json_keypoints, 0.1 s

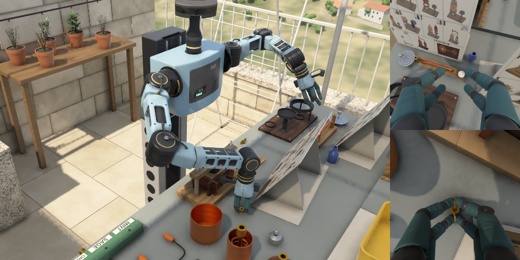R 452 -184 20, 0 0 -100, -41 91 0, 0, tips 18 -7 130, 19 6 131, -19 6 131, -19 -7 130. L 441 389 240, 51 21 -83, 31 -95 -5, 34, tips 19 25 131, 19 -25 131, -19 -26 131, -19 25 131. Base. Camera 961 -1130 1008, -52 67 -53, 78 63 3
{"right": {"points": [452.5, -183.9, 139.9, 456.5, -193.4, 20.0, 448.4, -175.1, 19.9], "thumb": [18.2, -6.8, 129.6], "index": [18.6, 6.3, 130.5], "middle": [-18.6, 6.3, 130.7], "ring": [-18.6, -6.9, 130.3]}, "left": {"points": [380.1, 363.8, 340.4, 449.8, 363.5, 239.0, 432.9, 414.8, 241.7], "thumb": [18.5, 25.2, 131.2], "index": [18.6, -25.1, 131.3], "middle": [-18.6, -25.8, 131.1], "ring": [-18.6, 25.4, 131.1]}, "base": [0.0, 0.0, 0.000]}

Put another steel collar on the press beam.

{"right": {"points": [449.0, -192.5, 171.8, 453.1, -202.0, 51.8, 444.9, -183.7, 51.8], "thumb": [18.3, 19.6, 111.8], "index": [18.6, -32.5, 97.3], "middle": [-18.6, -33.4, 96.7], "ring": [-18.6, 31.0, 98.4]}, "left": {"points": [383.0, 379.2, 333.8, 452.9, 379.4, 232.5, 427.8, 427.4, 229.8], "thumb": [18.5, 25.3, 131.2], "index": [18.6, -24.5, 131.3], "middle": [-18.6, -25.9, 131.0], "ring": [-18.6, 25.5, 131.6]}}
